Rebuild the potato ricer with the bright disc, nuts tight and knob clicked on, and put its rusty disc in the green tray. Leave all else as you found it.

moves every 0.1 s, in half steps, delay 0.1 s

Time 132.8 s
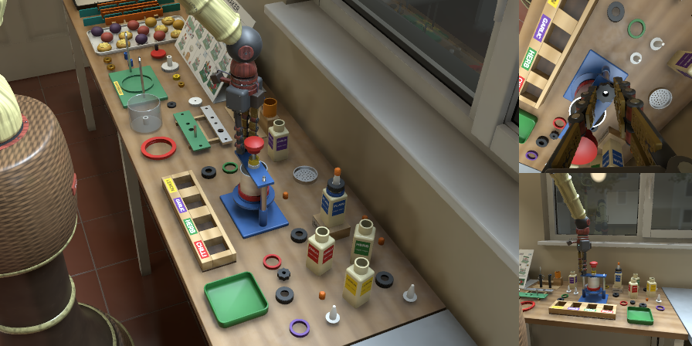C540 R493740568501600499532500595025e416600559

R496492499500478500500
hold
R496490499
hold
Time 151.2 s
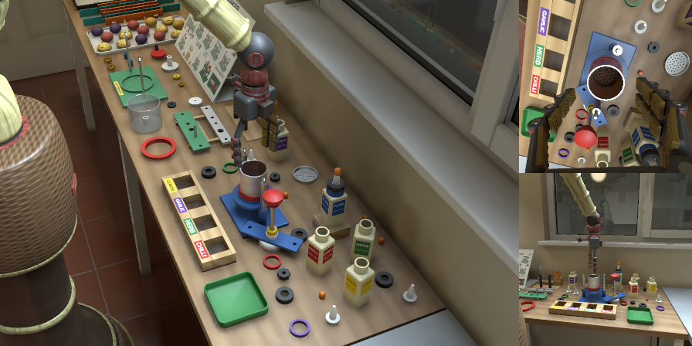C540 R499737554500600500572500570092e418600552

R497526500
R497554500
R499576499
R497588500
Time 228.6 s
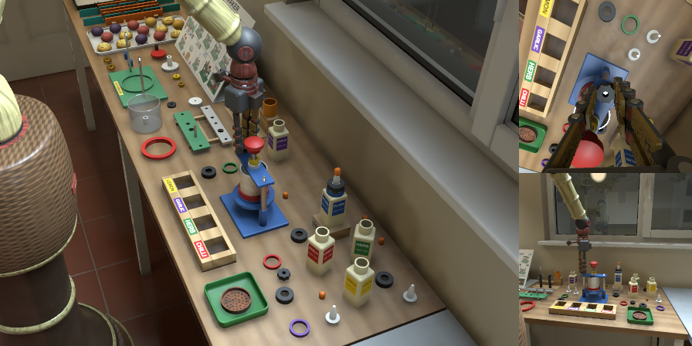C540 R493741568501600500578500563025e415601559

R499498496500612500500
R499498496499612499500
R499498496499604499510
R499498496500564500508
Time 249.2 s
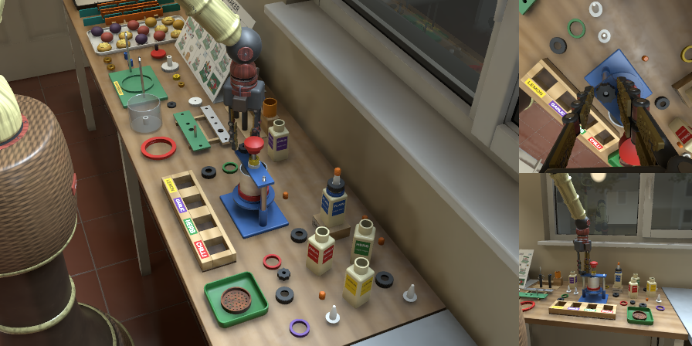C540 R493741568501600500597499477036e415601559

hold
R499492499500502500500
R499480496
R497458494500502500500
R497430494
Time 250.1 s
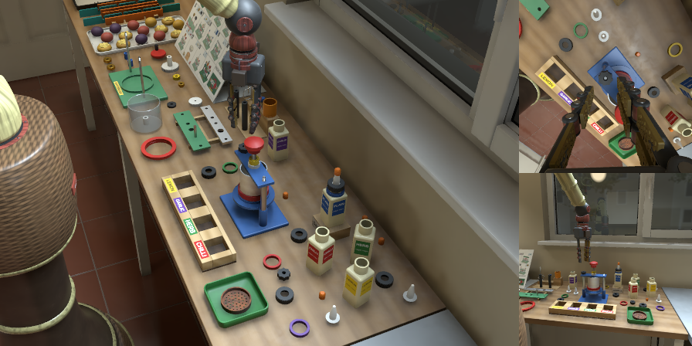C540 R493719567502600500597498477037e406590558

R521470436500484503500
R529494416500478503500
R532514405500476500500
R529526405499474499500
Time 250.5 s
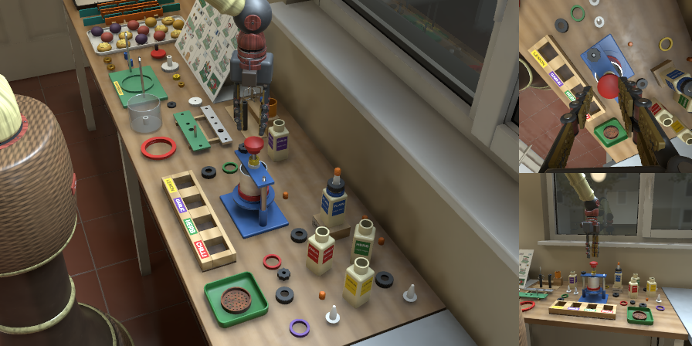C540 R500717550500600500600500492040e410592550

R526532408499474499500
R526538411499476499500
R529544413499478499500
R529550416499478499500
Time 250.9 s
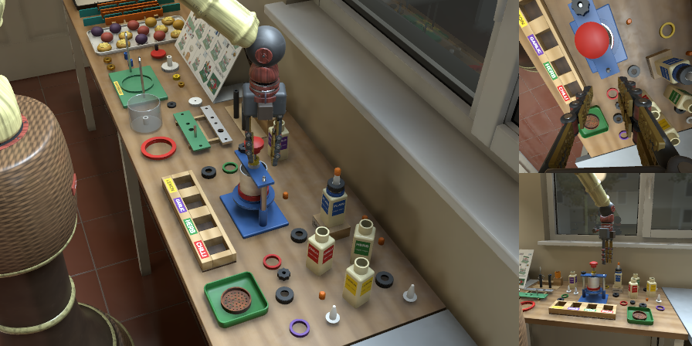C540 R506726531500600500599500510039e417600541

R526556419499478499500
R523558422500478497500
R525562426500480497500
R523566430499482499500
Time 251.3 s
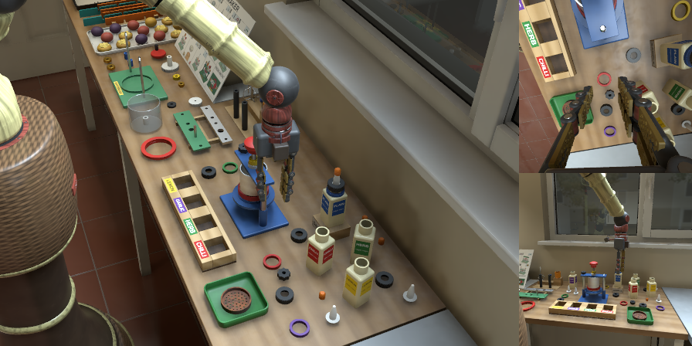C540 R512739513500600501596500526040e426612532

R521574436499482499500
R519580443497484497500
R515582453497486497500
R510580467497490497500
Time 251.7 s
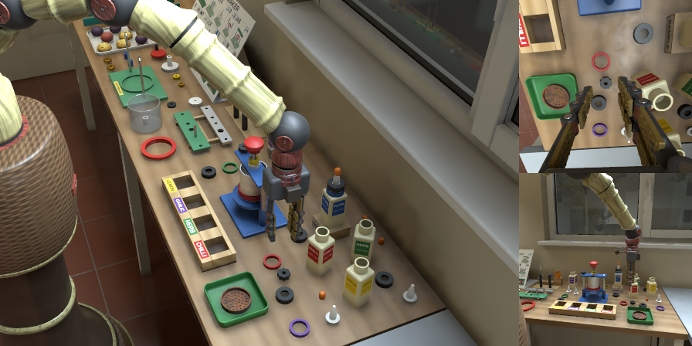C540 R517757500500600500592500538039e433628524

R505568480500494497500
R501548493
R499524501
R496508504
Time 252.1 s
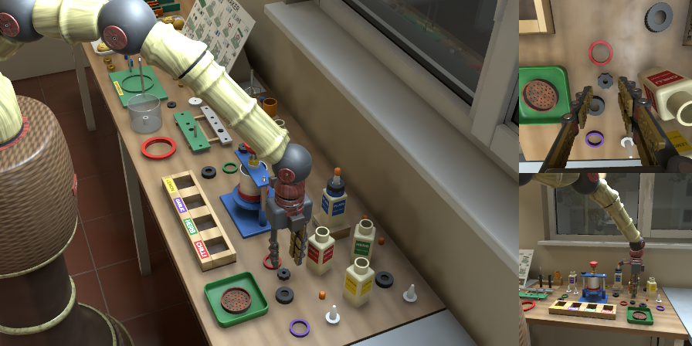C540 R518769497500600501591499541039e436637521

hold
R499496501499500499500
hold
R499500501
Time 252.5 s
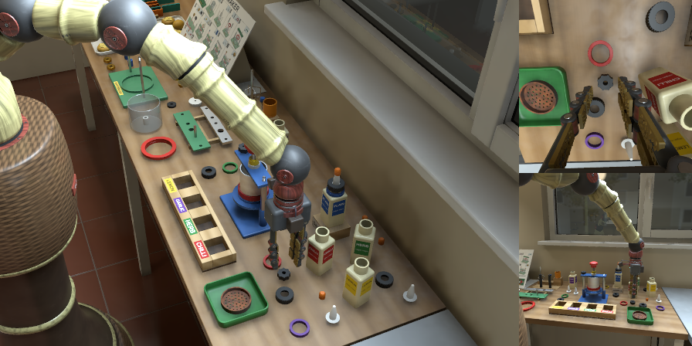C540 R518769497501600500591499541039e436637521

R496510501
R496524501
R496542501
R496546501
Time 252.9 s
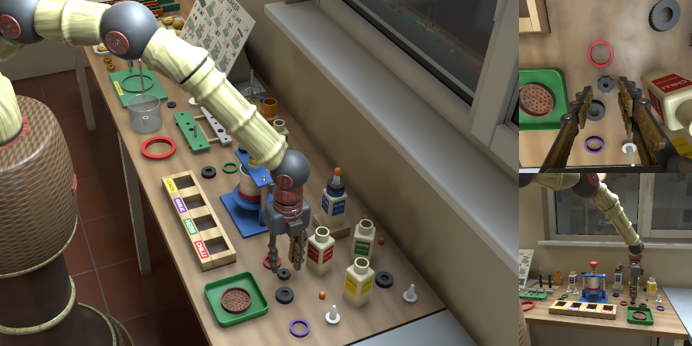C540 R518775497501600500591499541039e438641521

R499534501
R499516501499500499482
R496502501
R494496503500498500500
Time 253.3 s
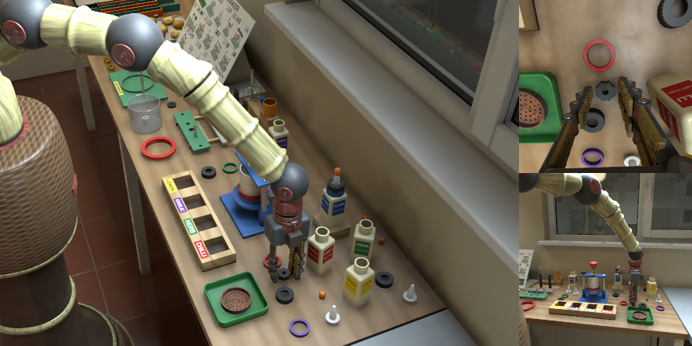C540 R518781497501600500591499541039e439645521

hold
R499498501
hold
hold
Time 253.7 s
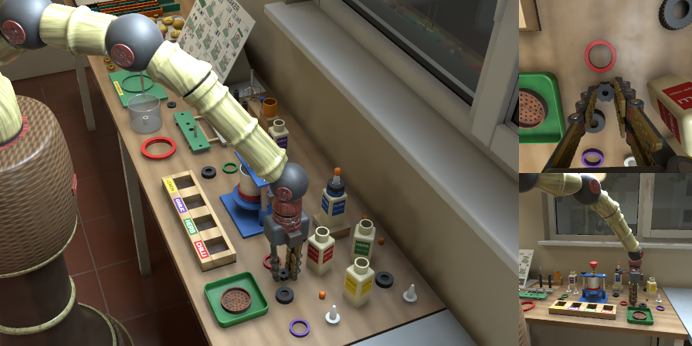C540 R518781497501600500591499541026e439645521

hold
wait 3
R496496504
hold
hold
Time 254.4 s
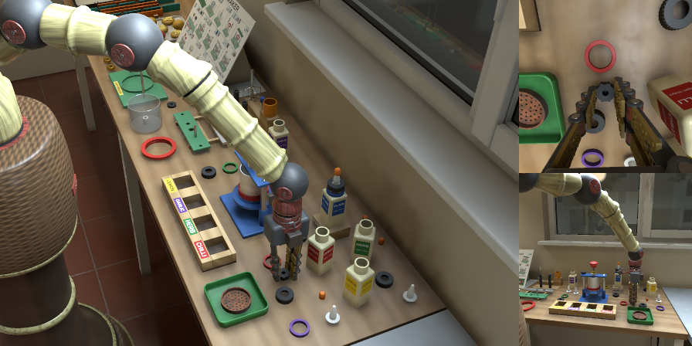C540 R518781497501600500591499541025e439645521

R497496503
hold
R497494503
R497486503
R497472503
R497448503
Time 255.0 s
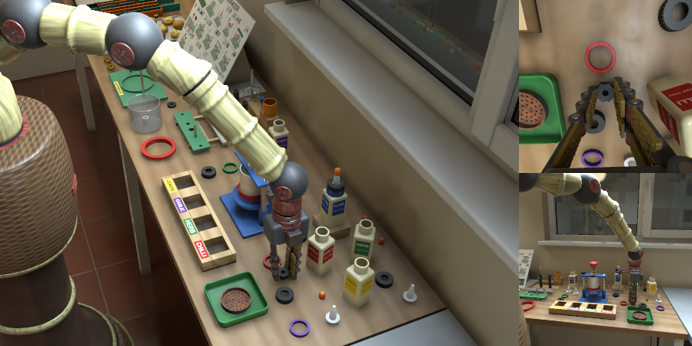C540 R518780497501600500591499541025e438643521

R496426507500498500500
R492412520500494500500
R488408535499488501500
R486410548499484501500
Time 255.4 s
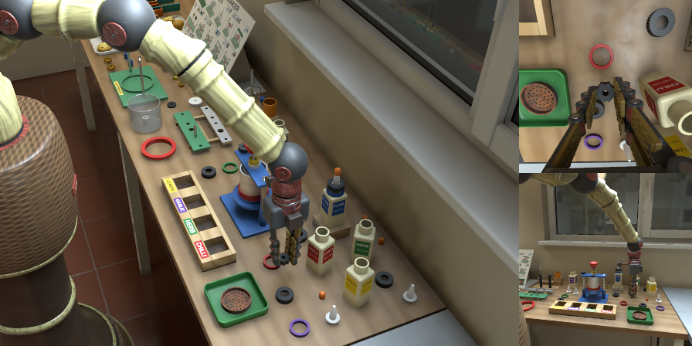C540 R517767499502600500590499543025e435633523

R484416557501482501500
R481422562501478501500
R481422565500476503500
R479424567500476503500
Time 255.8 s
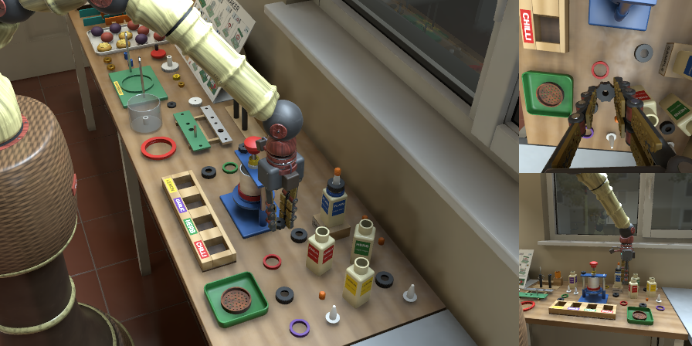C540 R513747512502600499582499557025e427614532

R479428570501476501500
R480430572501476501500
R480432572501476501500
R481438568501476501500
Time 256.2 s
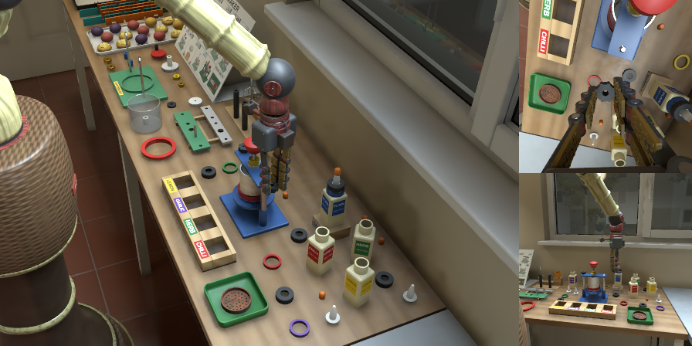C540 R509732527501600499570500571025e420603541

R482448561501478501500
R488462544501484501500
R492476528501490501500
R494488511
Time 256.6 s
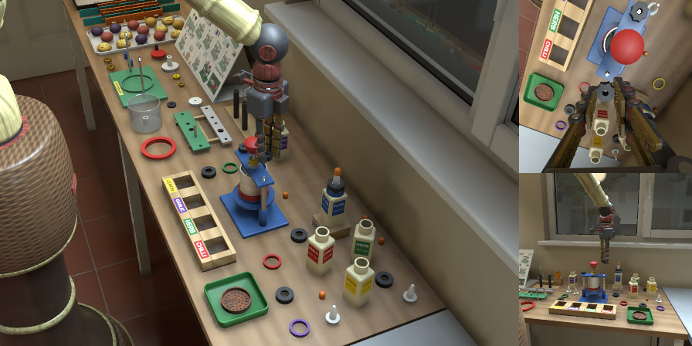C540 R506722539501600500560500580025e416598546

R497494503
hold
hold
hold
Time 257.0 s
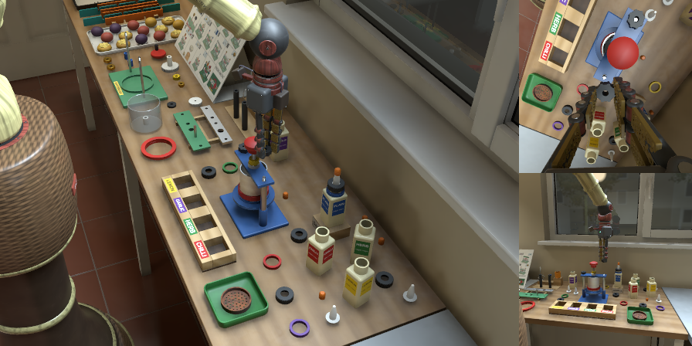C540 R506722540500600500559500581025e415598546

hold
R497510500
R497528500499498499500
R496554499499492499500
R497568500500488500500
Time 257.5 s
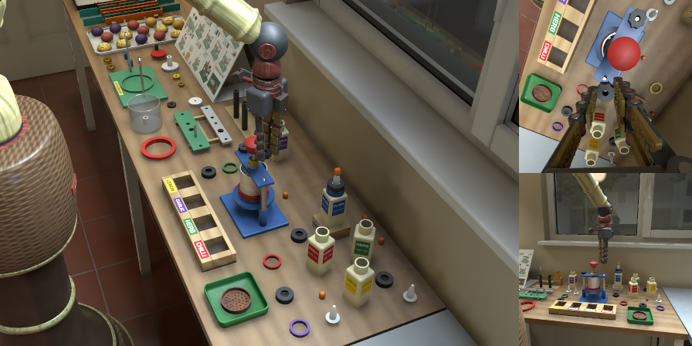C540 R506726540501600500558500582025e418600546

R496560499500486500500
R497540500500488497500
R496524499500490497500
R494516500500492500500
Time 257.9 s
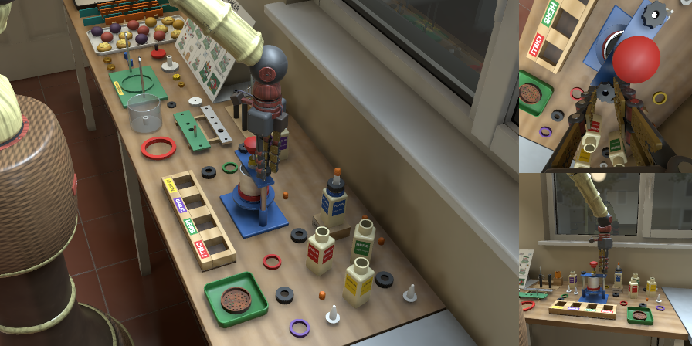C540 R506738540501600500550500587025e421605545

R494514500
hold
hold
R496508499
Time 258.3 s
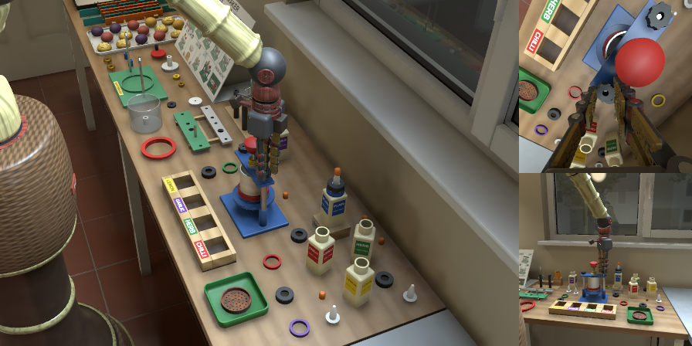C540 R506738540501600500547500588025e422606545

R494502497
hold
hold
hold
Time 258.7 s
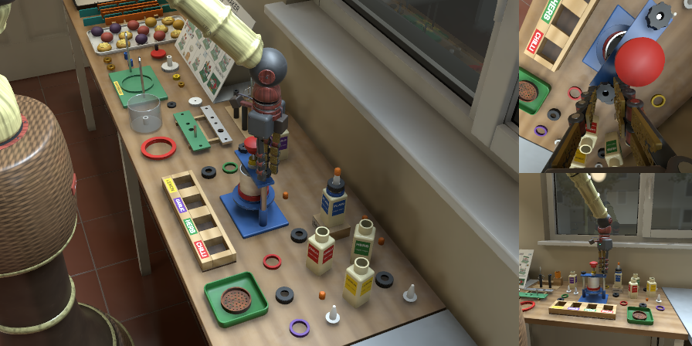C540 R506738540501600500547500588025e422606545

R493502496
hold
hold
hold
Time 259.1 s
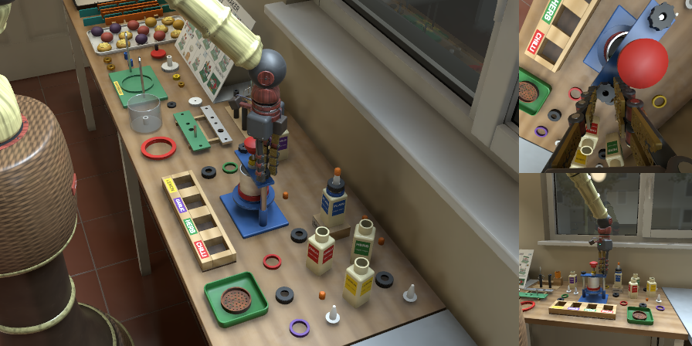C540 R506739539501600500547500588025e422606545

hold
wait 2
R497498500
R497502500
R497504500
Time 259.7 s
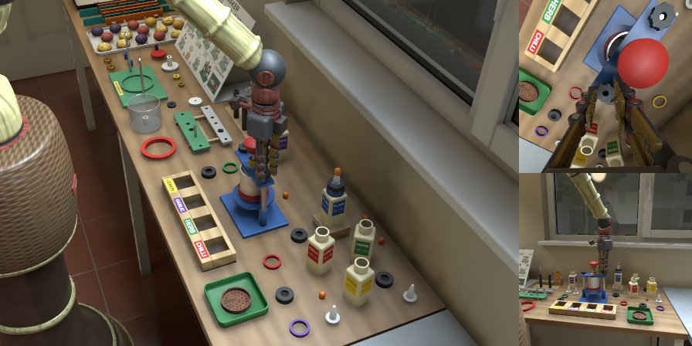C540 R506739539501600500547500588025e422606545

R499504501500506500500
R499502501500546500500
R497498500500588500500
R497496500500606500500
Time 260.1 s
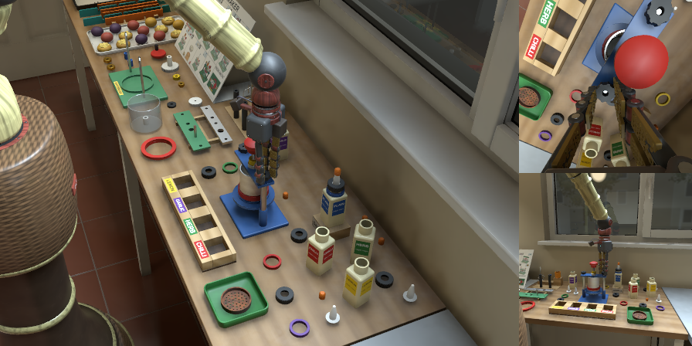C540 R506741539501600500567500574025e422606545

R497496500500610500500
R497496500500610500500
R497496500500610500500
R497496500500612500500
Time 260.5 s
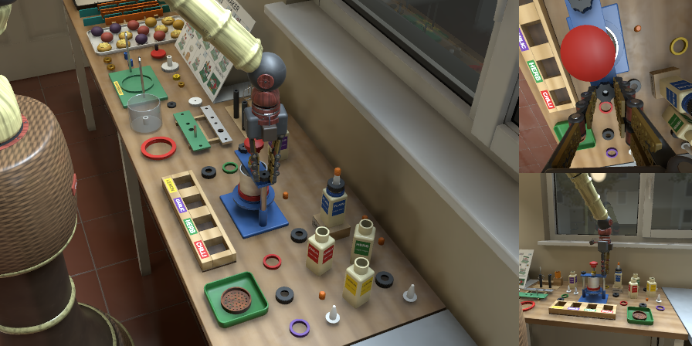C540 R506741539501600500600499501025e422607545

R497496500500604500500
R497494500500564500500
R497494500500522500500
hold
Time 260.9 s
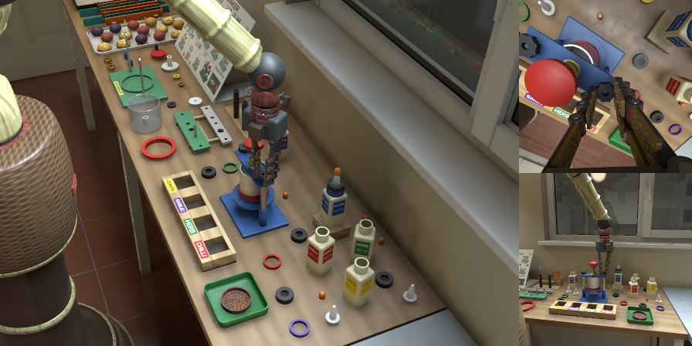C540 R505741539501600500583499444025e422606545

hold
R499494499500498500510
R499494501500488500508
R499494501500452500500
R500494503500414500500
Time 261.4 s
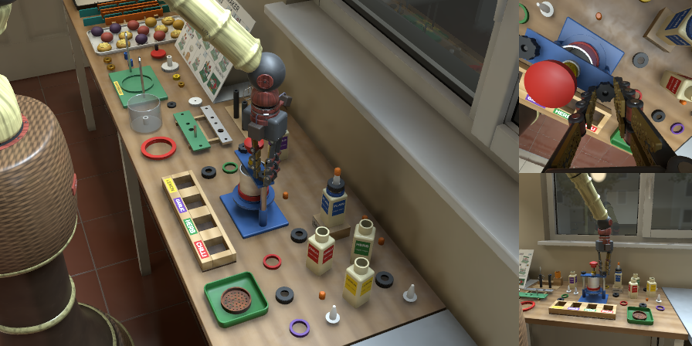C540 R505741539501600500587499451025e422606545

R499496504500396500500
R496496501500394500500
R494498500500394500500
R497498500500392500500
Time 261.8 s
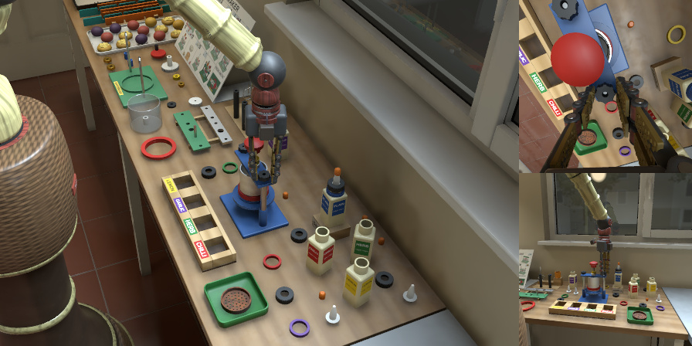C540 R506740540501600500597499526033e422606545

R497498500500392500500
R499496499500400500489
R497496500500436500500
R497496500500474500500
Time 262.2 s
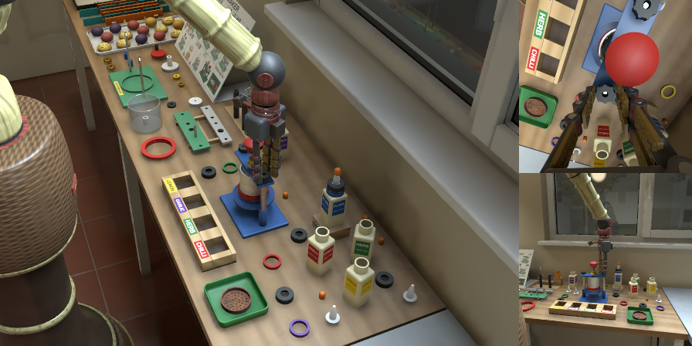C540 R506740540501600500553500585027e422606545

hold
R499498501500504500500
R499498501500544500496
R499498501500588500500
